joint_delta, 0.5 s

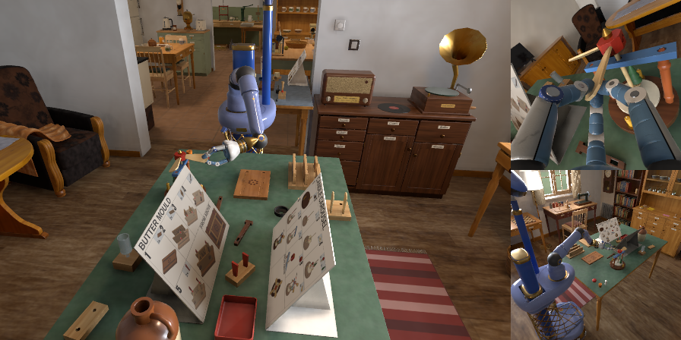R joints -14 68 6 73 -100 79 -70, 714 -53 190, 51 -85 -14, -48 -15 -86, 0, tips 0 -11 146, 6 4 146, -6 4 146. Torso joints 572. Base. Camera 1867 270 801, -87 -8 -49, -10 99 1

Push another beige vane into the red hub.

R497504499496502505498499t500499500i501500500m499500500 B500500500
